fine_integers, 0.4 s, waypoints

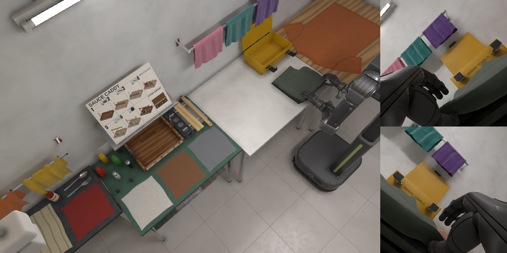R 368 -111 69, 76 0 -64, 64 0 76, 35, tips 12 16 104, 17 63 105, 3 63 105, -11 63 102, -23 65 91. L 376 91 71, 76 -1 -64, -64 0 -76, 35, tips 13 -16 105, 17 -63 106, 4 -63 105, -10 -63 103, -24 -65 92. Base. Camera -94 1340 1821, 42 -24 -87, -64 -76 -10
36794,-11108,6861,17089,16974,7905,3451,1228,1595,10440,1738,6275,10489,340,6337,10491,-1079,6311,10192,-2315,6546,9140,37581,9071,7097,-16978,17135,-7991,3460,1260,-1573,10459,1739,-6275,10554,355,-6311,10491,-1010,-6340,10254,-2366,-6487,9151,0,0,0

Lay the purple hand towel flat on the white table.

34060,-11117,9806,17169,17024,7861,3500,1240,1556,10440,1735,6291,10465,343,6357,10487,-1076,6332,10190,-2312,6578,9138,34761,9209,10062,-17020,17204,-7892,3505,1273,-1540,10460,1736,-6296,10551,359,-6332,10487,-1007,-6364,10253,-2359,-6515,9149,1,-6,1
